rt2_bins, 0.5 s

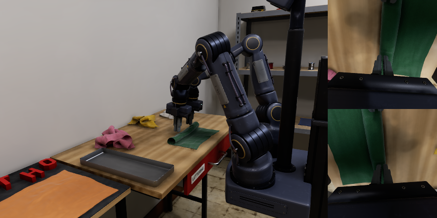R 431 -80 852, 11 0 -99, 99 0 11, 6. L 431 49 851, 11 -1 -99, -99 0 -11, 5. Base. Camera -106 1013 1219, 52 -82 -24, -85 -53 -3

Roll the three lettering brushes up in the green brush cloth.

0 133 129 128 129 147 128 249 133 128 128 127 147 126 251 128 128 128
